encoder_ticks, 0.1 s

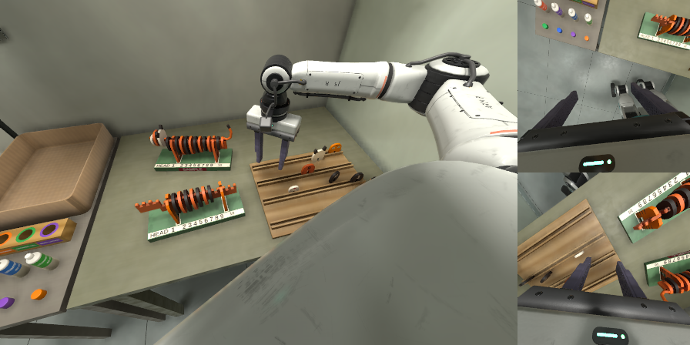R joints 80 65 -84 107 -95 88 -77, 438 -331 157, 1 0 -100, 88 47 1, 60. L joints 116 64 -89 118 -68 106 -123, 360 280 343, 0 0 -100, 0 -100 0, 128. Torso joints 373. Base. Head -38 49. Camera 131 -48 588, 51 -40 -76, -61 -79 0
2959,2790,1097,3260,968,3051,1174,60,3364,2777,1036,3391,1272,3249,651,128,373,0,0,2048,1617,2609

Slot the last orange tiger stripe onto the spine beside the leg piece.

2947,2838,1096,3254,967,3040,1012,60,3364,2777,1036,3392,1272,3249,651,128,373,0,0,2048,1617,2609
